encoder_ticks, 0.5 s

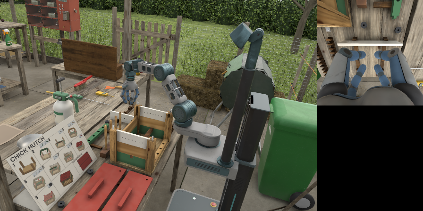R joints -1 22 36 69 0 76 23, 662 -165 190, 0 0 -100, 71 -71 0, 41, tips 0 -30 157, 30 0 158, 0 30 158, -30 0 158. Torso joints 584. Base. Camera 4 1245 950, 26 -85 -45, -94 -33 8
2032,2303,2453,2830,2053,2910,2315,41,0,-30,157,30,0,158,0,30,158,-30,0,158,584,0,0,2048

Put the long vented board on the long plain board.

2016,2315,2464,2879,2051,2848,2321,41,0,-30,157,30,0,157,0,30,158,-30,0,157,584,0,0,2048
